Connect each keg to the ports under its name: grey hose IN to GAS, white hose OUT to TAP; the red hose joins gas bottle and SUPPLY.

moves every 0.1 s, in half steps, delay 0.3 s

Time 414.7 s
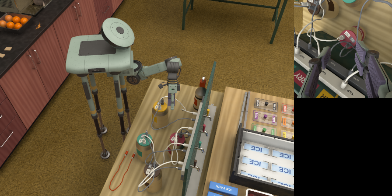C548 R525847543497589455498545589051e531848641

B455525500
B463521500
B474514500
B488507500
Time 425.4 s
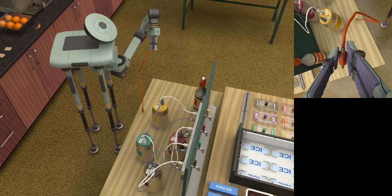C548 R507839677500586449437540567016e473860749

R575546456528538489500e534454444
R567550438528538489500e550466436
R562550427528536489500e559476430
R557550419527534487500e559484428
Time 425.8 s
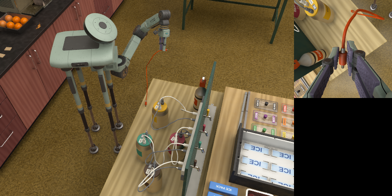C548 R524847676494594465460530587016e477851741

R554550414525534484500
R554550416524534483500
R555548418522536483500
R555548418520534482500
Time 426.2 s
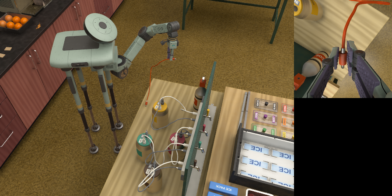C548 R537858660495599486487513598016e490847726

R555546418518534481500
R552540426515530482500
R549536433513526483500
R548530441509522486500
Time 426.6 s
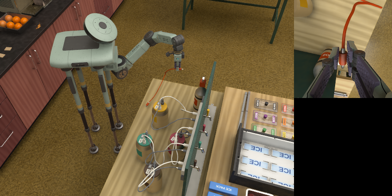C548 R550869642507600503516496599016e500848710

R548524448507518488500
R547518456504512491500
R546512464
R540506473
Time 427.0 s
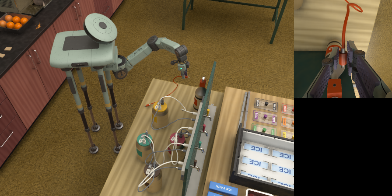C548 R560875632515599508529488595016e506850698

R532502478
R522502483
R513502488
R507500494
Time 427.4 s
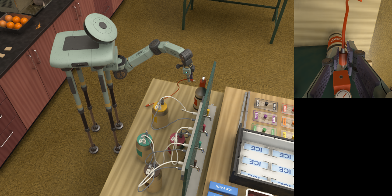C548 R568876627517598508531487594016e508851689

hold
R500500500
R500500500
hold
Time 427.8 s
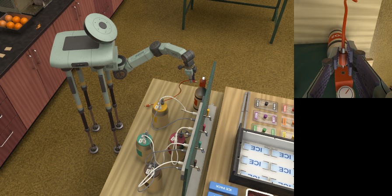C548 R570877625518598508531487594016e509852687

hold
hold
hold
hold
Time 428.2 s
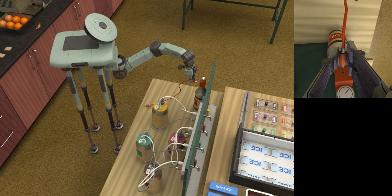C548 R570877625518598508531487594016e509852687

hold
hold
R505500498
R511500498
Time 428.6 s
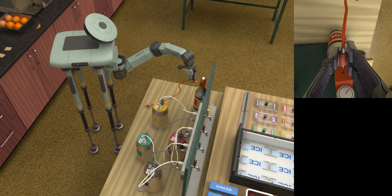C548 R570877625518598508531487594016e509852687

R517500496501500503500
R519500494
R517500494
R517500496
R514500497
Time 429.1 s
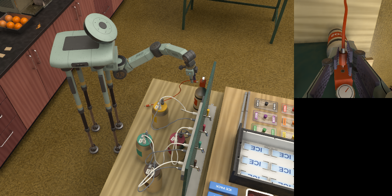C548 R573876625516598508531487594016e510852682

R510500497
hold
hold
R508498497500500496500
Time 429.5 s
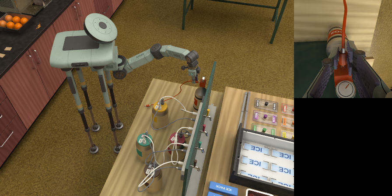C548 R576877624516598508531487594016e510853679

R510498495
R515500493498500495500
R522500493
R519500494498502495500
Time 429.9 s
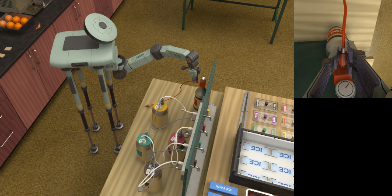C548 R576877624516598509531486594016e510853678

R522502493497500492500
R524502492497500490500
R524502492
hold
